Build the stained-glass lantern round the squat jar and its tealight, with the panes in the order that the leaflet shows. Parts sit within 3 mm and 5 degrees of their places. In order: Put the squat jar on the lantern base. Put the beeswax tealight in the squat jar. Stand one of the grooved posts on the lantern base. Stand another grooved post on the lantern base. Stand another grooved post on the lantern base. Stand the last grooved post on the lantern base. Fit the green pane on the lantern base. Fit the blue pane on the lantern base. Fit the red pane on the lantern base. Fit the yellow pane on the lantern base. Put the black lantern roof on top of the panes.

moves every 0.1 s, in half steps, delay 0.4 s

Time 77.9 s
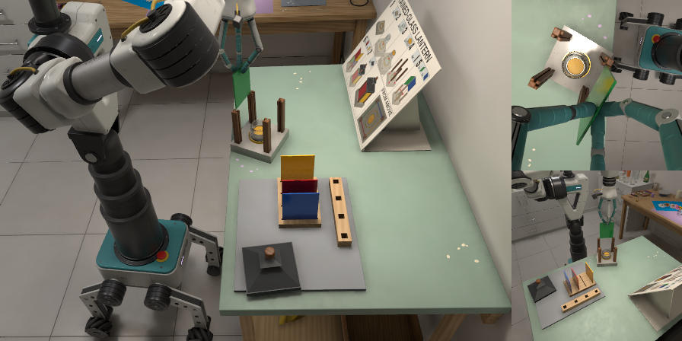C546 R482649489497600501411497545000t500493698i504503699m497503699e467577399

R498580501e516536496
R499586503
R497584504
R497570504
R498554501
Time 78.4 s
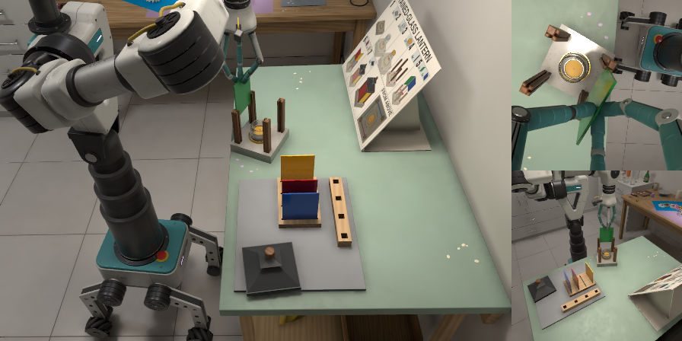C546 R482661489497600501411497545000t500493698i504503699m497503699e469582399

R498534501
R496522502
hold
R499504503
hold
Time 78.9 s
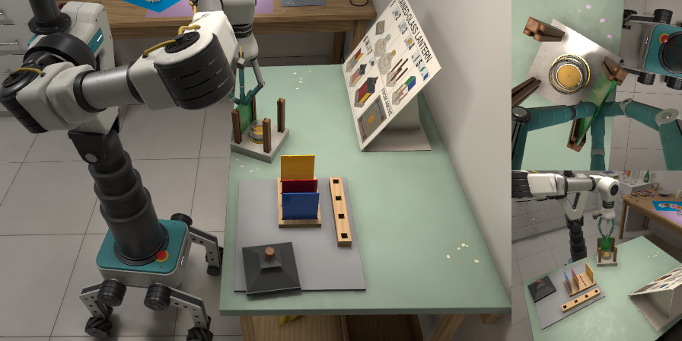C546 R482675489497600501411497545000t500493698i504503699m497503699e472589399

hold
hold
Rt500515494i480488490m519488490
Rt500505498i493496497m507496497
Rt500499500i501500500m499500500
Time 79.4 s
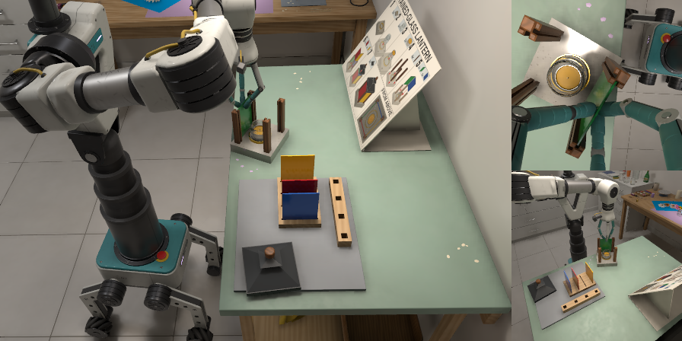C546 R482677489497600502411497545000t500493698i504503699m497503699e472590399

Rt500499500i501501500m499501500
Rt500499500i501501500m498501500
Rt500498500i502501500
Rt500494500i505502500m494503500
Rt500492500i507503500m491504500
Rt500495500m492503500
hold
R496496502
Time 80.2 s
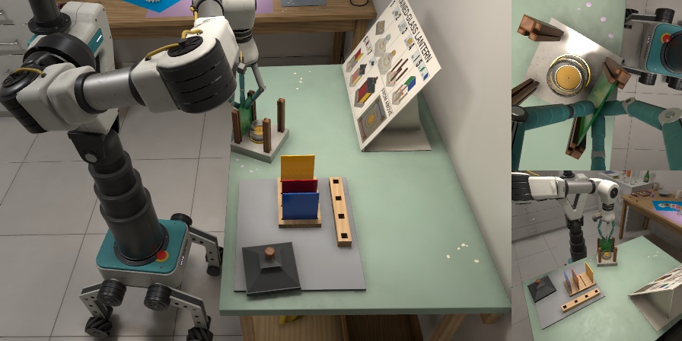C546 R482677489497600501411497545007t500489699i508506699m493506699e472590399

R496486502t500500501
R498470501499502498500e491480496
R503444492499514498500e483466488
R508428480500528500500e474458475
R521434452500538500500
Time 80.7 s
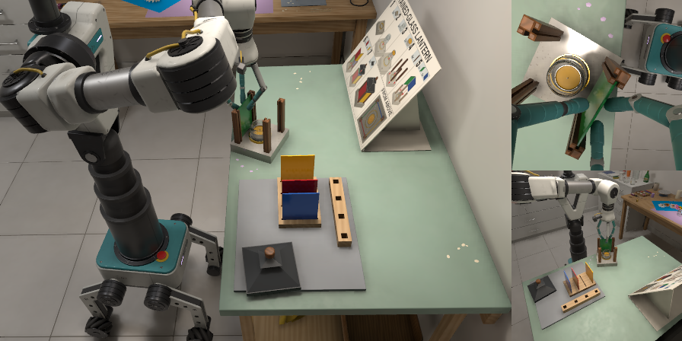C546 R482677489497600501411497545020t500483699i514508699m486509699e472590399

R533456423498544501500
R545482397498546501500
R550498386497546499500e458508411
R553508378497544499500e456516412
R554510379497542499500e454516418
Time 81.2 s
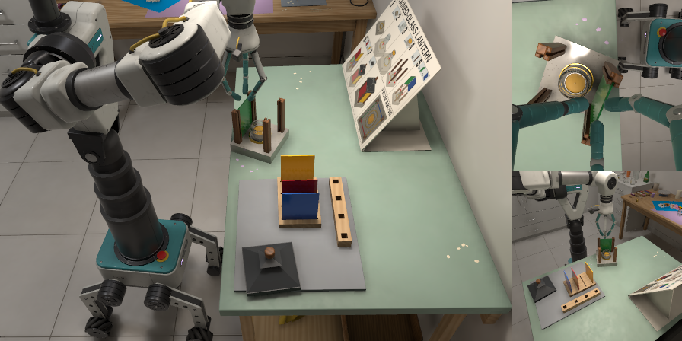C546 R486665482498600502421498562020t500483700i514508699m486509699e467583392

R554512379497544499500e454520422
R554512379497544499500e455522428
R553510378497544499500e457522436
R553510378497544499500e457522441
R553510378496544497500e461524448
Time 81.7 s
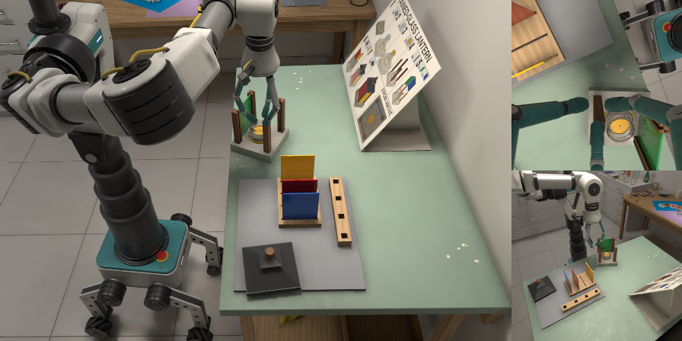C546 R498666455499600502447498585020t500483700i514508699m486509699e457586373

R552512380496544497500e463524453
R549514388497542499500e470524462
R543516403497538499500e476522470
R530522434497528499500e486518480
R514524466497520499500
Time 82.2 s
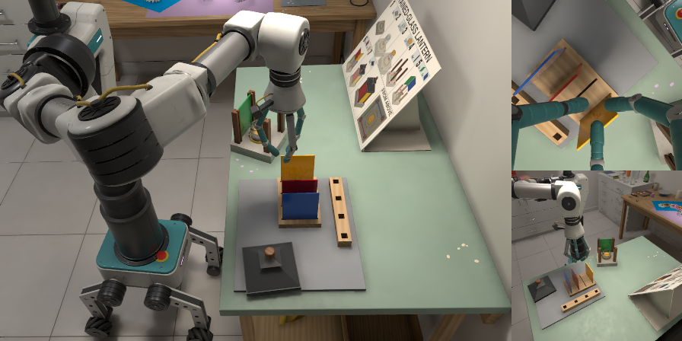C546 R510669427499600501479499598020t500483700i514508699m486509699e447591360

R504518489
hold
hold
R497496504499500498500
hold
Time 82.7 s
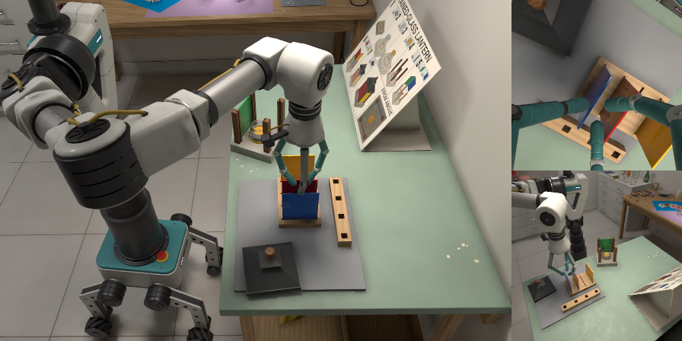C546 R516674412499600500500500600020t500483700i514508699m486509699e445594356

hold
hold
R499498503
hold
R501498502
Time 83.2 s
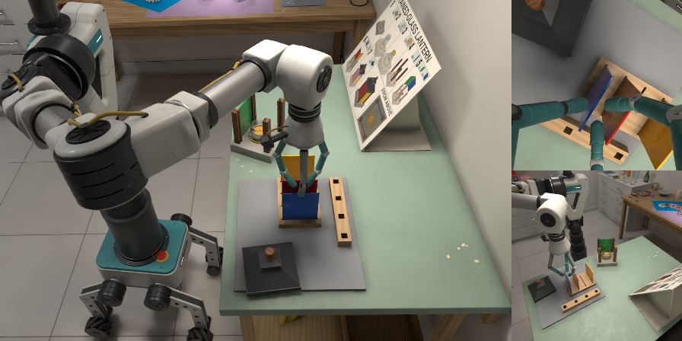C546 R516674413500600500500500600020t500483700i514508699m486509699e444594356

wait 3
R496504502
R496512502
R496524502
R499532503
R499530503
R499522503
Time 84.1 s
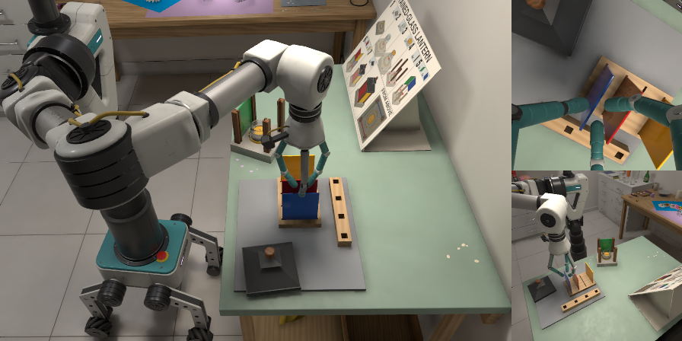C546 R517675412500600500500500600020t500483700i514508699m486509699e445595356

R497512504
hold
hold
hold
hold
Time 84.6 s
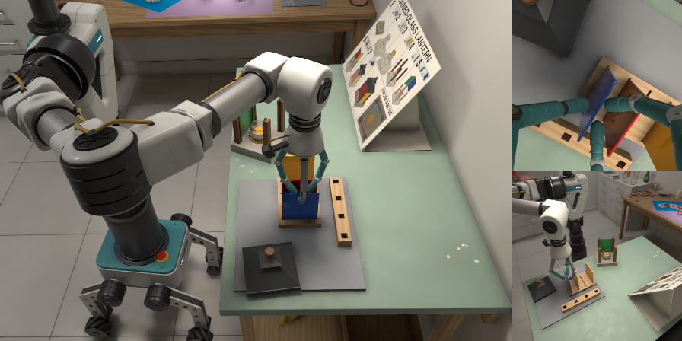C546 R517681412500600500500500600020t500483700i514508699m486509699e446597356

hold
hold
R496496502
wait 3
Rt500503500i498499501m501499501
Rt500505500i497498501m503498501
Rt500506500i496497500m504498500
Rt500505500i495497500m505497500
Rt500505500i495497500m505497500
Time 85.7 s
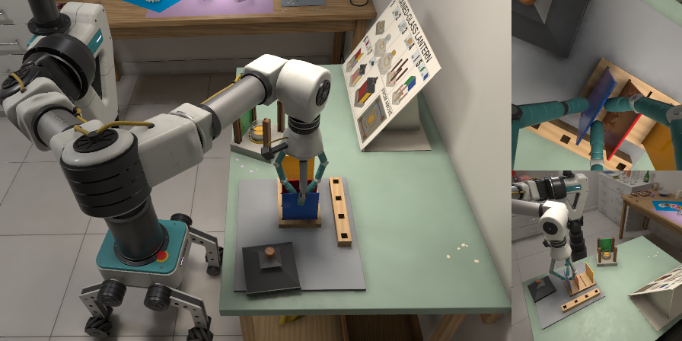C546 R516681412500600500500500600018t500485700i513508700m486508700e445598355

Rt500505500i495497500m504497500
Rt500501500i499499500m505497500
Rm505497499
Ri500499499m506496499
Rt500510496i489493495m509494495
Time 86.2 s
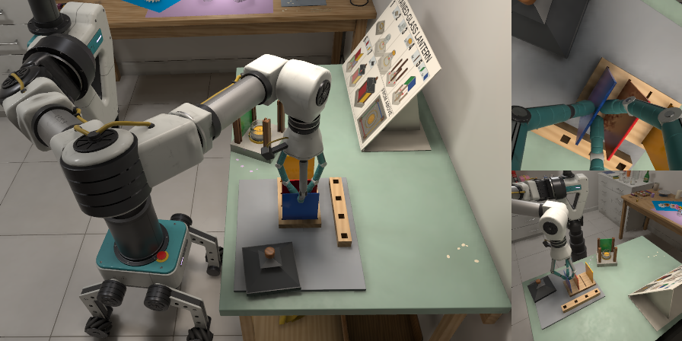C546 R516681412500600500500500600005t500491700i507505700m492505700e445598355

Rt500519493i479487490m518489491
Rt500525489i472483485m525484485
R499496503m525484486
R499488503
R499478503
R498460501t500522491
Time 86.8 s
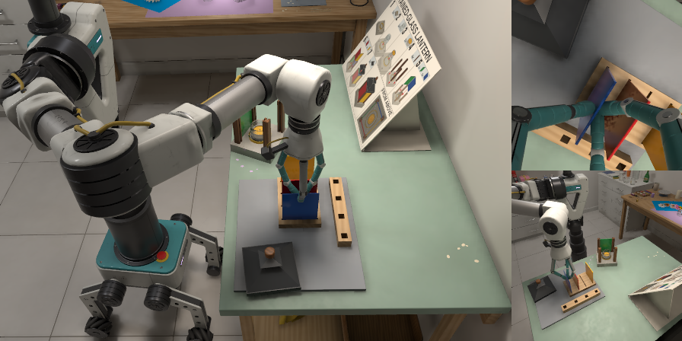C546 R516681412500600500500500600000t500493699i504504699m496504699e445598355

R496448502e492476502
R497450504
R497460504
R499478503
hold
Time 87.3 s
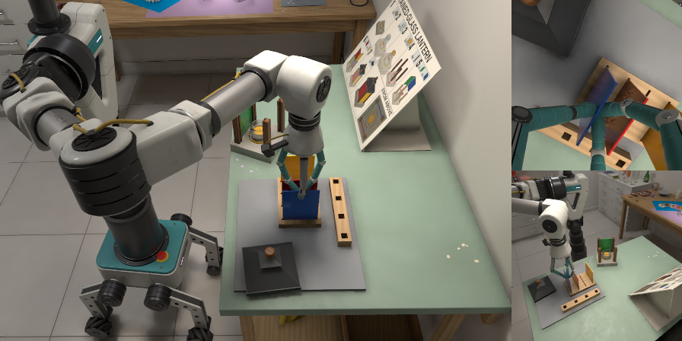C546 R516677412500600500500500600000t500494699i504504699m496504699e445595356

hold
hold
R497484504
R496466504
R495434512500502500500
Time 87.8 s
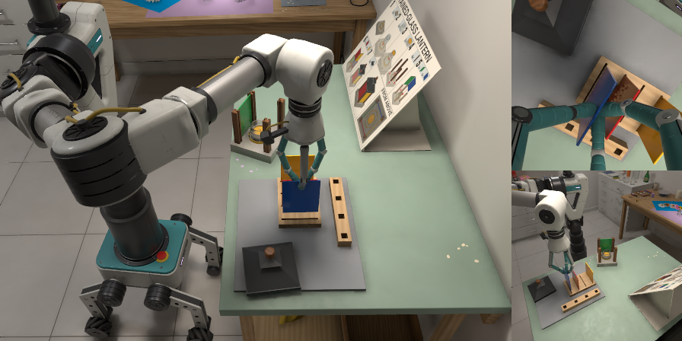C546 R516671412500600500500500600000t500494699i504504699m497504699e444593356

R493410521500504500500
R490394543500506500500e501452524
R484392566500510500500e506444535
R478406594500514500500e516446546
R473426612500518500500e522450554
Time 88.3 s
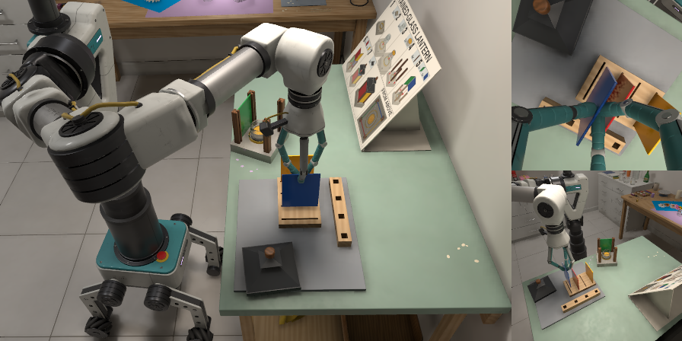C546 R516662414500600500501500600000t500494699i504504699m497504699e444589357

R470452624501520502500e528456560
R469468630503520501500e529460564
R468478632503520501500e531464567
R468484632502522499500e530466570
R469484634502522499500e529466577
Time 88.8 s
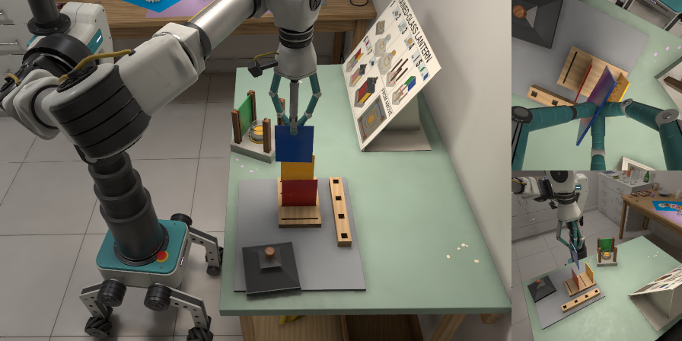C546 R512643433500600500512500599000t500494699i504504699m497504699e448577368

R469486634502522499500e528466582
R467486635503520501500e525468586
R466486633503520501500e522470589
R466488633503520501500e520474593
R469494627502520499500e519482591
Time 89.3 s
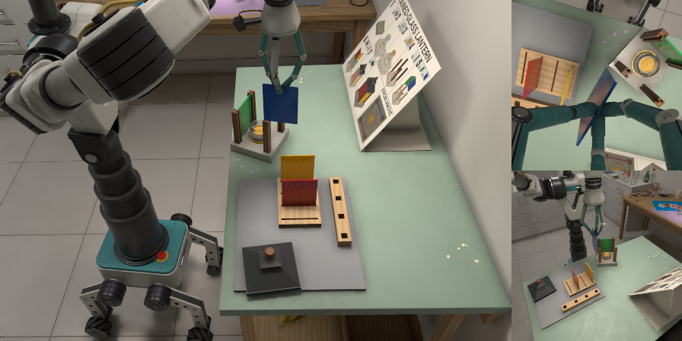C546 R505640463501600501528499596000t500494699i504504699m497504699e455568386

R476520599502516499500e517494570
R484544566502510499500e519508542
R491552531e517516516
R495544512e513516503
R497526504
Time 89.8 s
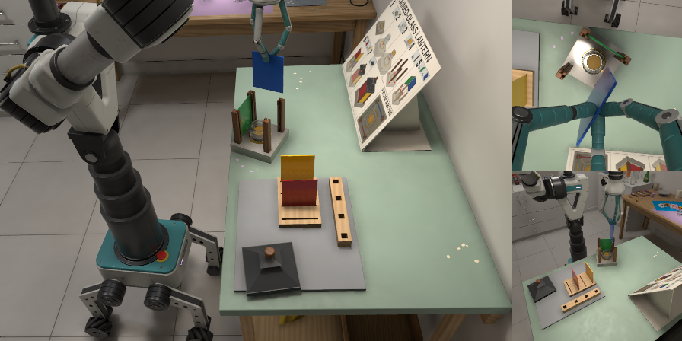C546 R499639491501600501542499591000t500494699i504504699m497504699e459562407

hold
hold
hold
R496502502500502500500
R496506500
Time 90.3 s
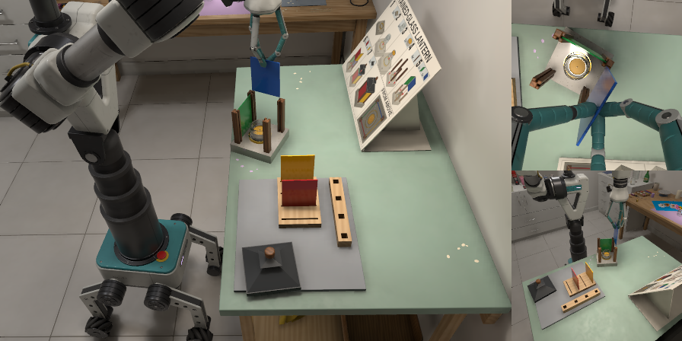C546 R498648495501600502544498590000t500494699i504504699m497504699e461564409

R496510500
R498516501
R499530503
R499546503
R497564504
R496578502e519528502
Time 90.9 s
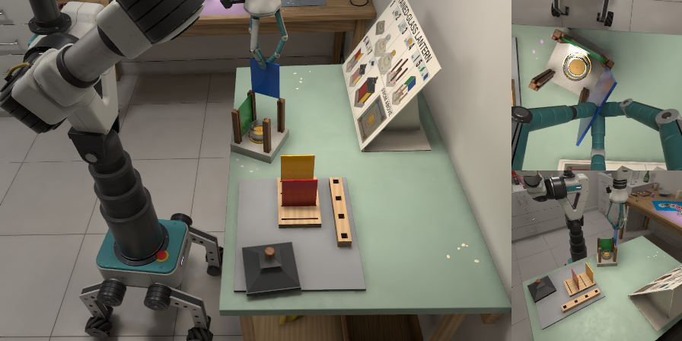C546 R498650494501600502545498589000t500494699i504504699m497504699e462565409

R497586504e520530504
R496586502e520530504
R499570503
R498552501
R499534503
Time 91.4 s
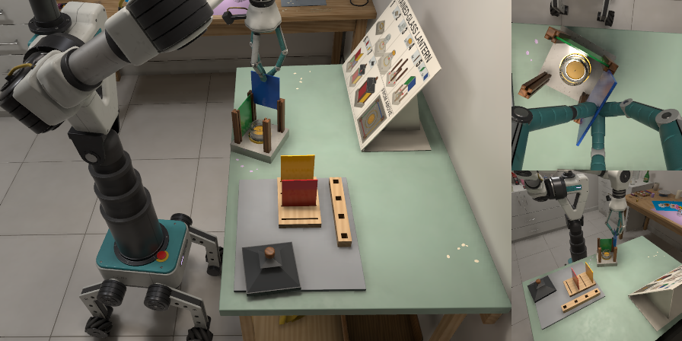C546 R498662494500600502545498589000t500494699i504504699m497504699e465570410

R496522502
R496512502
hold
hold
R499500503t500517493i480488490m519488490
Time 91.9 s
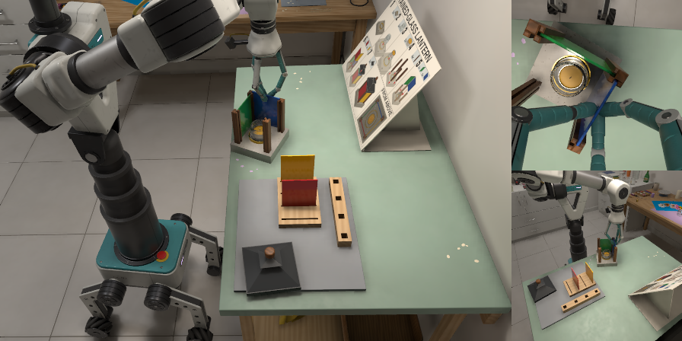C546 R498676494500600502545498589000t500494699i504504699m497504699e468575410

Rt500506498i493496497m506496497
Rt500499500i501500500m499500500
Rt500499500i501500500m499500500
Rt500498500i501500500m499500500
Rt500498500i502501500m498501500
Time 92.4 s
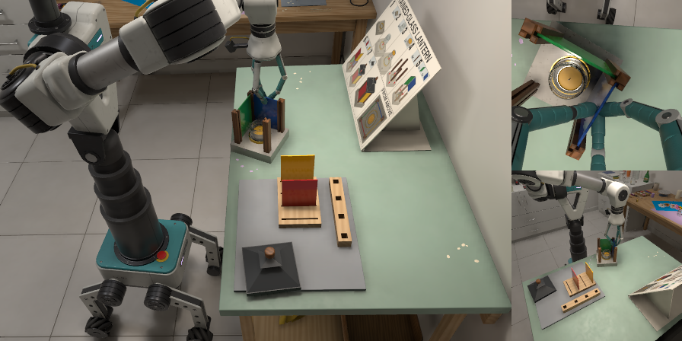C546 R498677494501600502545498589000t500494699i504504699m496504699e469575410

Rt500494500i505502500m494503500
Rt500492500i507503500m490504500
Rt500495500i506502500m493502500
hold
R496496502
R498486501
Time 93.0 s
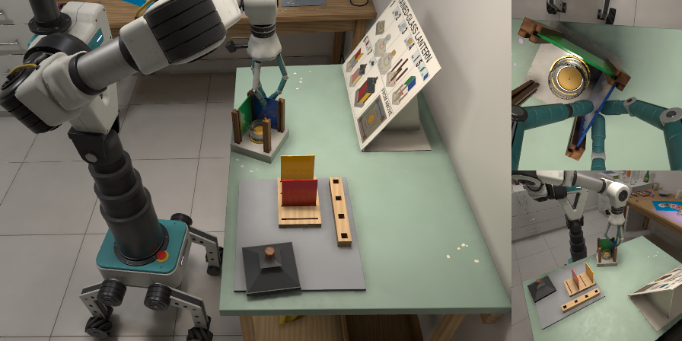C546 R498677494501600502545498589014t500486699i510507699m489508699e469575410

R499470503
R499440503e486476494
R498412501500498500500e478466491
R503394483500496500500e472464476
R509398460500492500500e471472459
